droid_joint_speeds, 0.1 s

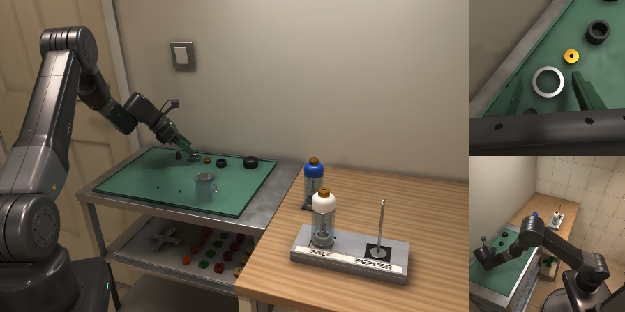R joints -74 62 69 -54 48 107, 409 614 58, 64 6 -76, 9 -100 0, 64. Torso joints 475. Base. Camera 364 -651 603, 14 89 -43, 98 -19 -7

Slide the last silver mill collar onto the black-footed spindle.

[0.02, 0.06, -0.02, -0.04, -0.04, 0.04, 0.42, 0.000, 0.000, 0.000, 0.00]
